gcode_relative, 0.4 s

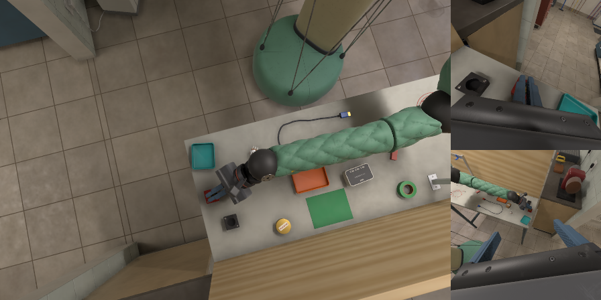R 711 -241 497, 28 74 -61, 95 -13 27, 110. L 920 155 46, 78 -27 -56, -32 -95 1, 5. Camera 875 174 974, -10 -9 -99, -65 76 0

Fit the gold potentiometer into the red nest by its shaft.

T2 G91 G1 X-0.3 Y0.0 Z-2.3 A0.0 B0.0 C0.0 S0.0
